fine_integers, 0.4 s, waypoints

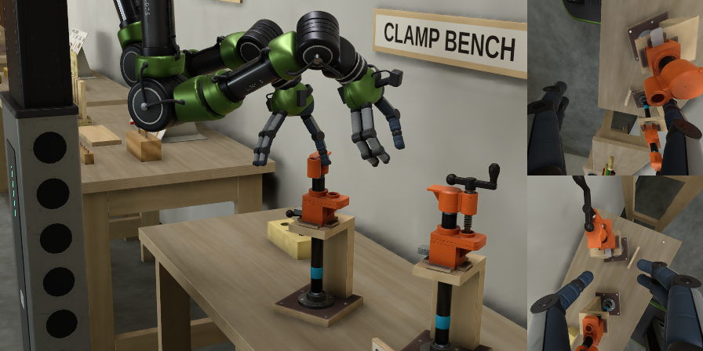R 408 -496 414, 33 -27 -91, -84 -52 -15, 61, tips 0 -40 146, 12 38 147, -12 38 147. L 327 -279 355, -10 -25 -96, 99 6 -12, 126, tips 0 77 145, 12 -74 147, -12 -74 147. Base. Camera -356 -1674 736, 39 88 -26, 91 -41 0
40820,-49577,41382,25977,-15064,6537,6111,0,-3978,14580,1151,3837,14664,-1152,3848,14654,32727,-27932,35456,20600,22134,-3830,12610,0,7702,14474,1151,-7398,14686,-1152,-7387,14682,0,0,0

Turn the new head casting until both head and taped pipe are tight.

40755,-49496,41439,25901,-15058,6486,6215,0,-3971,14585,1151,3873,14668,-1151,3884,14658,31964,-21028,35456,20624,22141,-3856,12610,0,7403,14601,1152,-7429,14700,-1152,-7418,14670,-21,-7,-6
